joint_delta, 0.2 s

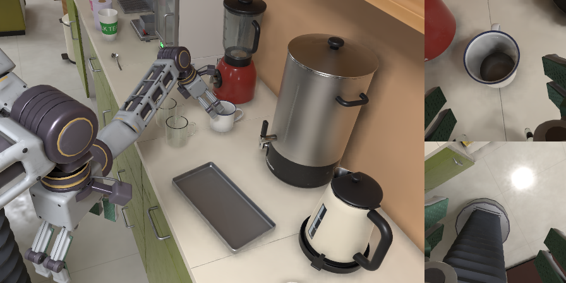R joints 103 23 -86 96 -78 98 -105, 508 12 343, 0 0 -100, 0 -100 0, 112. L joints 46 -1 75 101 -27 -79 -34, 427 771 110, 35 44 -82, 79 -62 1, 112. Torso joints 466. Camera 797 -277 873, -24 73 -64, 93 37 8

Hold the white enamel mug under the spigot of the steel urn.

L498522505440505538514500
